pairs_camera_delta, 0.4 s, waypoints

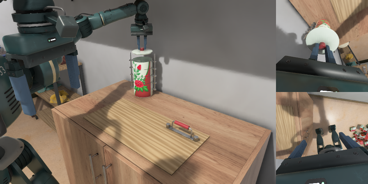R -165 4 402, 4 90 43, -41 41 -82, 110. L 22 -246 1103, 3 79 61, -100 3 2, 22. Base. Camera 553, -3 -90 -43

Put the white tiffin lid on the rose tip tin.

R: position x=+0 y=+0 z=+0 | L: position x=-4 y=-8 z=+22 rotation rx=+0.4 ry=+0.0 rz=+0.0 grip=-22 | base forward=+0 left=+0 turn_left=+0.0
